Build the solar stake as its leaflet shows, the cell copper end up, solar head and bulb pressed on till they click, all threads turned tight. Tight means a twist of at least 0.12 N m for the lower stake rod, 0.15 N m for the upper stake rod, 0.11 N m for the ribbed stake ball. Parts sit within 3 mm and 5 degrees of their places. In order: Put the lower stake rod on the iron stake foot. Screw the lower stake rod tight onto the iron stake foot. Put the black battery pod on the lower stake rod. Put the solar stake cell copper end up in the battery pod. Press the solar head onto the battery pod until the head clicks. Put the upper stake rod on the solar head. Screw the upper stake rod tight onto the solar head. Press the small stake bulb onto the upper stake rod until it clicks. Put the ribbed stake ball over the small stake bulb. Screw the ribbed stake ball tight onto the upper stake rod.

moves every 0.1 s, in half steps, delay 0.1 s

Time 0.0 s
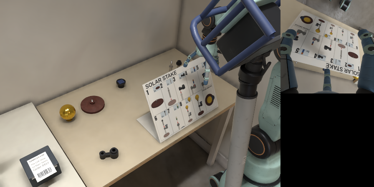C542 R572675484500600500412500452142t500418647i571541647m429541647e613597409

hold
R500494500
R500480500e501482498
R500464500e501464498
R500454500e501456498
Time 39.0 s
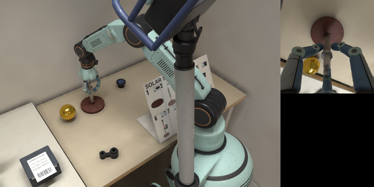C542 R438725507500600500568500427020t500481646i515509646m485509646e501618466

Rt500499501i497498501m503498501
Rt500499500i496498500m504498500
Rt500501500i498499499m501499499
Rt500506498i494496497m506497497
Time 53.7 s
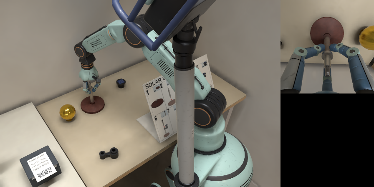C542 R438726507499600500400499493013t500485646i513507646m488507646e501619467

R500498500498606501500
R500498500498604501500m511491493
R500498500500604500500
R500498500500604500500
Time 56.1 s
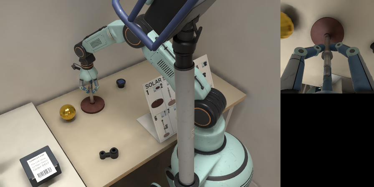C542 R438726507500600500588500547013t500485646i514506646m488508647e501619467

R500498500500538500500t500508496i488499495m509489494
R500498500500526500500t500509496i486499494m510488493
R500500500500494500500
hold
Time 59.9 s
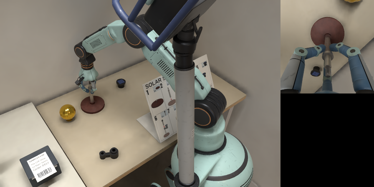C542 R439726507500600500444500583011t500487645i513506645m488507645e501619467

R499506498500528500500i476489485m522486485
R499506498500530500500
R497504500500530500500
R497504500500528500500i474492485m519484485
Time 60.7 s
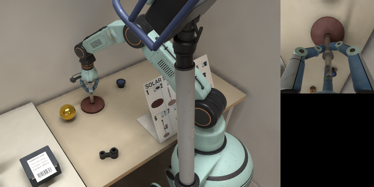C542 R439726507500600500482500598011t500487645i515504645m491509645e501619467

R498500501500500500500
hold
Rt501517490i472496484m517481485
hold
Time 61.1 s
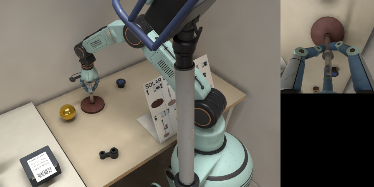C542 R439726507500600500485500599013t500486646i516504646m490509645e501619467

hold
Rt501516491i473495485m517482486
Rt501508496i487496494m508491494
Rt500499500i500500501m500500501
Rt500498500i502501500m498501500
Rt500496500i503503500m496502500
Rt500488500i509508500m488506500
Rt500485500i510510500m485506500
Rt500490501i506507501m489504501
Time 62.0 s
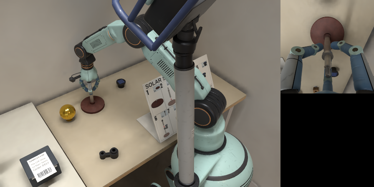C542 R439726507500600500485500599028t500478646i521508646m483512646e501619467

hold
hold
Ri500501500
R500484500
R500456500t500499500i501501500m499500500
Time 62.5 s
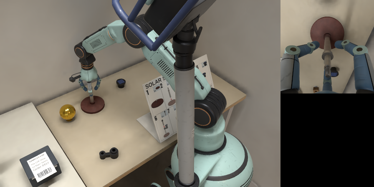C542 R439726507500600500486500599042t500471647i525514647m475515646e501618466

R500426500t500497500i502502500m497501500
R500402497
R506416472499496498500
R517456434499490498500
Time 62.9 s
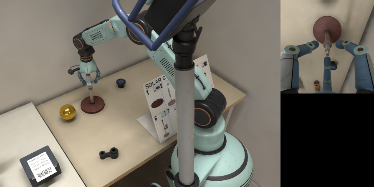C542 R439712507500600501486499599046t500469647i527516647m473516647e505613464

R524498403500484500500
R527520391500482500500
R530532386499480498500
R530536386499478498500
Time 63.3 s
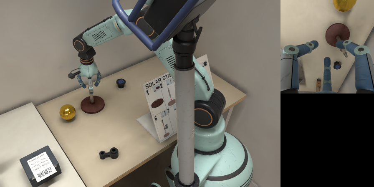C542 R444709485500600501473499596048t500468647i527516647m472516647e512601452

R529536387497478500500
R530534386497478500500
R530534386500476500500
R529536387500476500500
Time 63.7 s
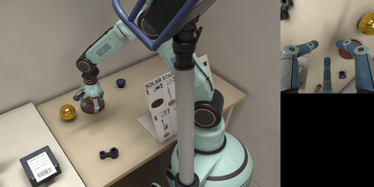C542 R450716464500600500460500591048t500468647i527516647m472516647e514597446

R529534387497478500500
R530536386497480500500
R528540395497482500500
R523546406499484498500
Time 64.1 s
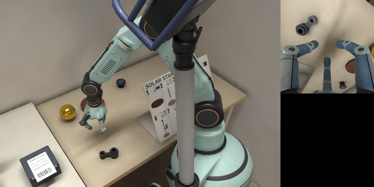C542 R456724439500600501445499583048t500468647i527516647m472516647e513596437

R517552434499488498500
R509556465
R503542490498498501500
R500518500
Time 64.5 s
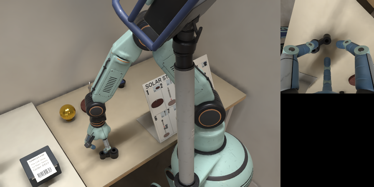C542 R460735424501600501437500578048t500468647i527516647m472516647e506600432

hold
hold
R501524502498498501500
R503548500t500504500i497498500m503498500
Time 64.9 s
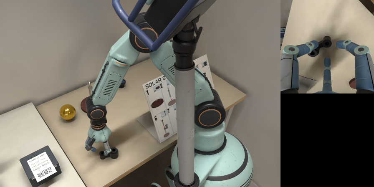C542 R460737424500600500437500578048t500468647i527516647m472516647e505601432

R503554500t500505499i495497499m505497499
R500544500t500505500i496498500m504498500
R500524500t500512500i490494500m510494500
R500506500i491494500m509495500
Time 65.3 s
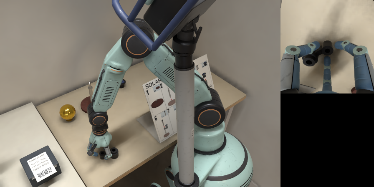C542 R460748424500600500436500577039t500472646i524514646m476514646e498607432

Rt500503499i495497499m505497499
Rt500508496i488493494m512493494
Rt500514493i481490490m518490490
Rt500516493i480489489m520489489
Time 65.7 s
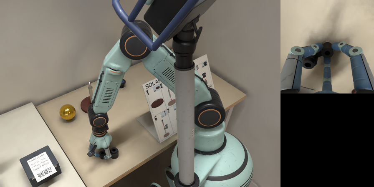C542 R460748424500600500436500577023t500480646i517509646m482510646e497608432

hold
hold
R500476503500498500500i482489490
R496452511502496499500
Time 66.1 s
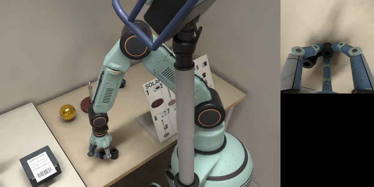C542 R460748424500600500436500577022t500482646i516510646m483509646e499606432

R490442536502492499500
R482442565500488500500
R476446584499484498500
R475448595499482498500
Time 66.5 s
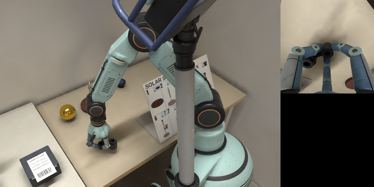C542 R457735434500600500431500572022t500482646i516510646m483509646e507600438

R473448596500480500500
R473446599503478500500
R475446598503476500500
R475446598502476499500
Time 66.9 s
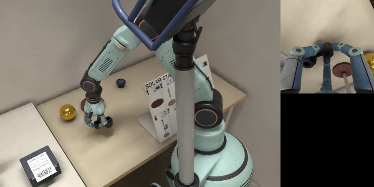C542 R453725453500600499422500562022t500482646i516510646m483509646e511599443

R473448596502476499500
R473448596500476500500
R475448595501478502500
R475448595503478500500
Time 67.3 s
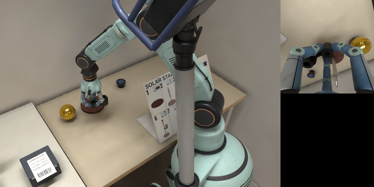C542 R446712477500600499411500545022t500482646i516510646m483509646e513600451

R473448596502478499500i482488490m520491490
R473450596502480499500
R475458592500484500500
R478472580501486502500
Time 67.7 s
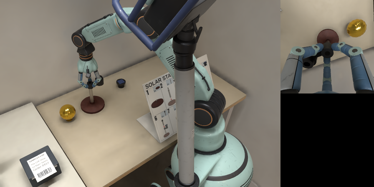C542 R442702495500600499405501532022t500482646i517509646m483509646e511604457

R486504554503490500500
R494532525503494500500
R498526507
R500510500500500500500
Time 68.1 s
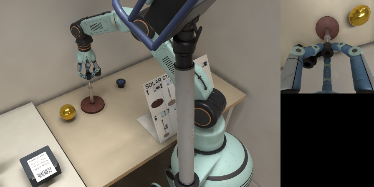C542 R438701507500600500403500524022t500482646i517509646m483509646e507610463

hold
hold
R500500500
R500504500
R500508500501500502500
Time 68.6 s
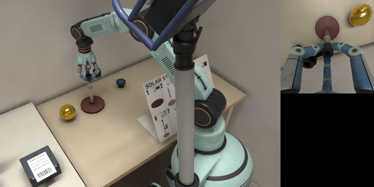C542 R438703507500600500403500524022t500482646i517509646m483509646e507611463

R500510500
R500510500
R500510500
R500510500
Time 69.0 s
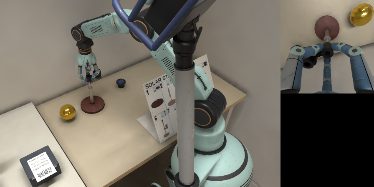C542 R438705507500600500403500524022t500482646i517509646m483509646e506611463

R500510500
R500510500
R502510499
R502510499
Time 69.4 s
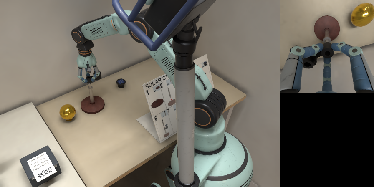C542 R438707507499600500403499524022t500482646i517509646m483509646e506612463

R500510500
R498510501
R500510500
R500510500
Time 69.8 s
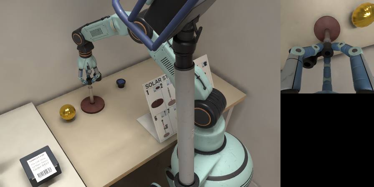C542 R438709507500600500403500524022t500482646i517509646m483509646e505612464

R500510500
R500510500
R500510500
R500510500i481489489m519490489
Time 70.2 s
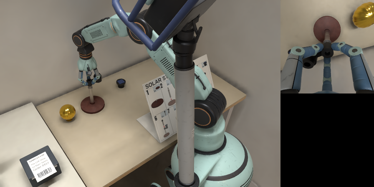C542 R438712507500600500403500524022t500482646i517509646m483509646e505613464

R500510500
R500510500
R500510500
R500510500
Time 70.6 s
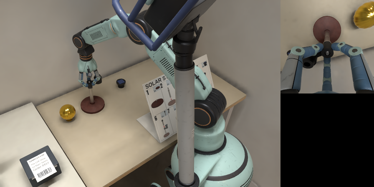C542 R438714507500600500403499524022t500482646i517509646m483509646e504614464

R500510500
R500512500
R500512500
R500500500
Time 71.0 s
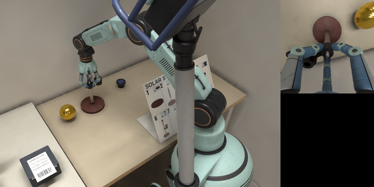C542 R438716507500600500403499524022t500482646i517509646m483509646e504615465

hold
hold
hold
hold
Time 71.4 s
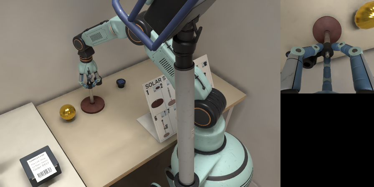C542 R438716507500600500403500524022t500482646i517509646m483509646e504615465

hold
Rt500512495i483490491m517491491
Rt500506498i492495497m508496497
Rt500499500i501500500m499500500
Rt500498500i502501500m498501500
Rt500496500i504502500m497502500
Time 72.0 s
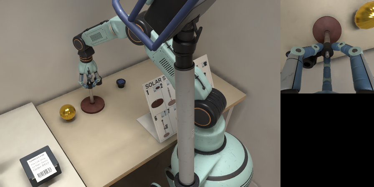C542 R438716507500600500403499524024t500481646i518510646m482509646e504615465

Rt500489500i509506500m491506500
Rt500489500i509506500m490506500
Rm493505500
Rt500497500i503502500m497502500
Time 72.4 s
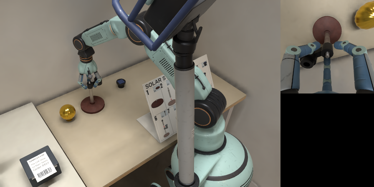C542 R438716507500600500403500524041t500471646i525514646m475514646e504615465

hold
R500498500
R500480500
R500452500499500498500t500501500i499499500m501499500
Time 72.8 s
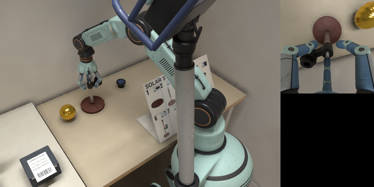C542 R438716507500600500403500524048t500468646i528516646m472516646e504615465

R516434505499498498500t500504500i496498500m504498500
R540432512500496500500
R572456521500494500500t500504500i496498500m504498500
R599490530499492498500t500504500i497498500m504498500
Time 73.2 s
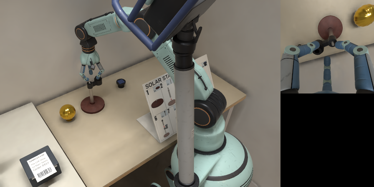C542 R447702510500600500402500521040t500472646i524514646m476514646e512606463

R613508534500492497500i496498499m504498499
R615512535502492499500t500500501i500499500m500500501
R614512533500490500500t500503499i495497499m504497499
R617514533499488498500t500501500i501500501m500500501
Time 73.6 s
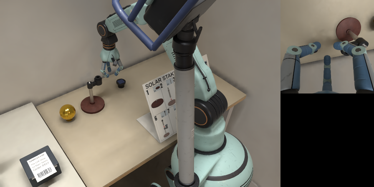C542 R472704517499600500401499515034t500474647i522512646m478512646e524598463

R615514537500488497500t500505498i495497498m506497498
R615514540500488497500t500499501i501501501m499501501
R614512546502488499500
R609512550502488499500
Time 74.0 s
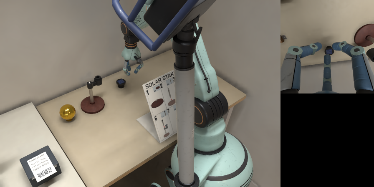C542 R494707525500600500400500506030t500476646i520511646m481511646e531596464

R607512554500488497500
R607514556500488497500
R606514562502488499500
R603514564502488499500i501500500
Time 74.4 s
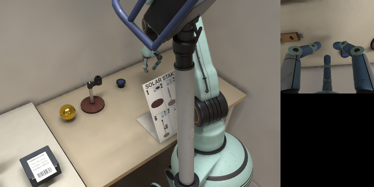C542 R517710536500600500400500497033t500475647i521512647m479512647e538596469

R601514571500488497500
R598516574500488497500
R594516576500488500500
R592514580502488499500
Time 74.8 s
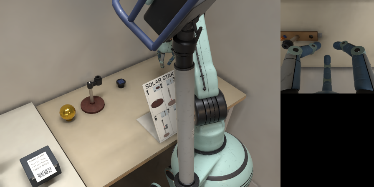C542 R539713551500600499401500488034t500475647i522512647m479512647e545601479

R591514581502488499500
R589514583502488499500
R587518579502490499500
R588526578502492499500
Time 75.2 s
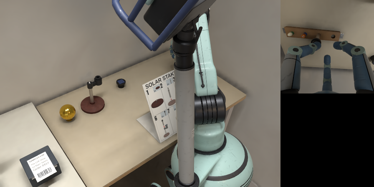C542 R561716571500600499402500478034t500475647i522512647m479512647e556614495

R574546566502492499500
R554570550502492499500
R529574528
R510564510503498500500
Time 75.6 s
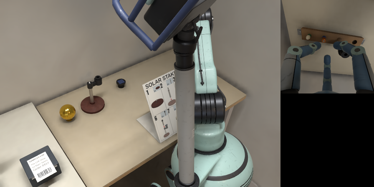C542 R574729582500600499404500473034t500475647i522512647m479512647e563629505

R500540503
R497518500
hold
hold
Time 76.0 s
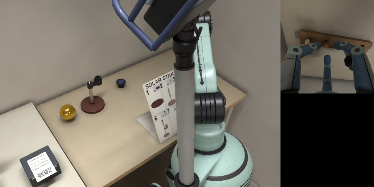C542 R574734582500600500404500473034t500475647i522512647m479512647e563631507

R500516503
R501530507t500502500i499500500m501499500
R501534507t500505498i495497498m505497498
R501528504t500505500i496498500m505497500
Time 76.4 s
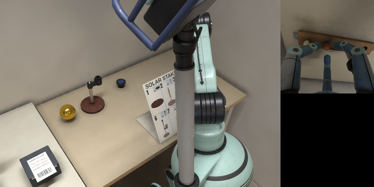C542 R574739584500600500404500473031t500477647i521512646m480511647e564634508

R500516500t500512500i490494500m510494500
Ri491495501m509495501
Rt500502499i497499499m503498499
Rt500506497i492495496m509495495
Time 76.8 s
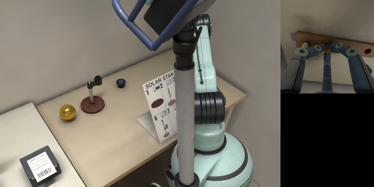C542 R574741584500600500404500473012t500486647i513507647m488507647e564636509

Rt500509495i488493493m513493492
Rt500511495i486492492m514492492
hold
Rt500509496
R500496500
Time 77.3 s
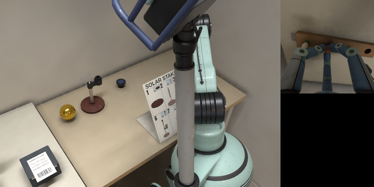C542 R574741584500600500404500473009t500488645i512506646m490506646e564636509

R500474500
R500446500
R499420498
R493404498
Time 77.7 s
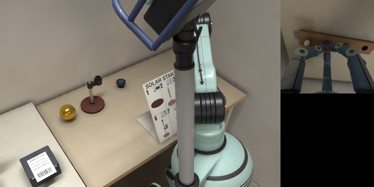C542 R574735584500600500404500473009t500488646i512506646m490506646e563632507

R476398488
R457398477
R435420465
R416442456
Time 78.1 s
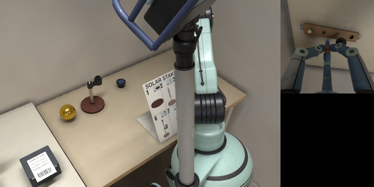C542 R569714581500600501404500473009t500488646i512506646m490506646e560620500

R404464451497498500500i486494493m513493493
R400476446
R399482444
R397484446
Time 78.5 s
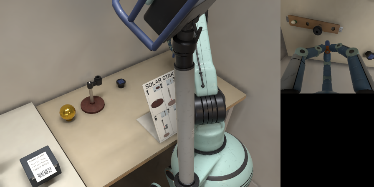C542 R549705570501600500404501472009t500488646i511506646m489506646e551609490

R397484446
R397484446
R399482444
R400482446
